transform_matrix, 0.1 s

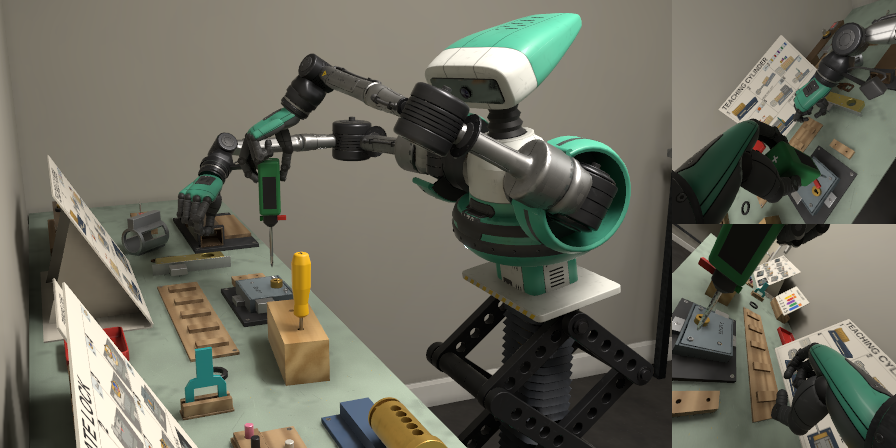R 588 -316 108, 22 20 -95, 51 81 29, 8, tips 17 31 106, 18 63 107, 7 43 74, -10 41 66, -21 39 59. L 476 -200 252, 1 1 -100, -92 38 -1, 36, tips 18 -20 125, 24 -71 126, 6 -69 125, -10 -43 56, -22 -42 51. Base. Camera 922 1314 577, -35 -90 -26, -93 37 -1
right matrix: -0.833 0.506 0.224 0.588 0.547 0.813 0.200 -0.316 -0.081 0.289 -0.954 0.108; gripper: 0.008; thumb: 0.017 0.031 0.106; index: 0.018 0.063 0.107; middle: 0.007 0.043 0.074; ring: -0.010 0.041 0.066; little: -0.021 0.039 0.059
left matrix: -0.383 -0.924 0.009 0.476 -0.924 0.383 0.009 -0.200 -0.011 -0.005 -1.000 0.252; gripper: 0.036; thumb: 0.018 -0.020 0.125; index: 0.024 -0.071 0.126; middle: 0.006 -0.069 0.125; ring: -0.010 -0.043 0.056; little: -0.022 -0.042 0.051
base: 0.000 0.000 0.000

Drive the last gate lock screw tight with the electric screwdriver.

right matrix: -0.833 0.506 0.224 0.587 0.547 0.813 0.199 -0.315 -0.082 0.288 -0.954 0.107; thumb: 0.017 0.030 0.106; index: 0.018 0.062 0.107; middle: 0.006 0.043 0.074
left matrix: -0.391 -0.920 0.007 0.473 -0.920 0.391 0.017 -0.168 -0.018 0.000 -1.000 0.253; gripper: 0.021; thumb: 0.019 -0.055 0.113; index: 0.023 -0.053 0.121; middle: 0.005 -0.053 0.119; little: -0.021 -0.041 0.051
base: -0.001 0.000 0.000
